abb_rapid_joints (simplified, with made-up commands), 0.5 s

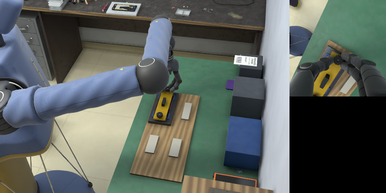R joints 106 8 -102 96 -78 14 170, 711 144 889, 0 1 -100, 99 15 0, 18, tips 0 -22 176, 15 19 178, -15 18 177. Torso joints 567. Camera 577 -1273 2140, 1 74 -68, 100 -6 -5
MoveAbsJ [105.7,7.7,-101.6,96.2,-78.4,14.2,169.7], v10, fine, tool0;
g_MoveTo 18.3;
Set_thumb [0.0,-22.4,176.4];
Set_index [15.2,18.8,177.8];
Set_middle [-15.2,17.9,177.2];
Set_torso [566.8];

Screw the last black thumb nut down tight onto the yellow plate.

MoveAbsJ [108.7,6.9,-105.5,96.3,-74.6,16.8,142.2], v40, fine, tool0;
g_MoveTo 26.2;
Set_thumb [0.0,-25.9,176.5];
Set_index [15.2,22.6,177.7];
Set_middle [-15.2,22.0,177.3];
